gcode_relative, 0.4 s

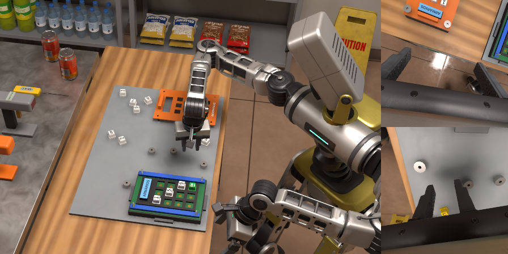R 314 -345 94, -7 -12 -99, 86 -51 0, 34. L 540 64 234, 33 -28 -90, -64 -77 0, 110. Base. Camera 1146 654 1472, -45 -55 -70, -79 61 3

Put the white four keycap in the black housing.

T1 G91 G1 X-85.5 Y-33.9 Z0.3 A-3.0 B1.7 C-31.6 S34.0
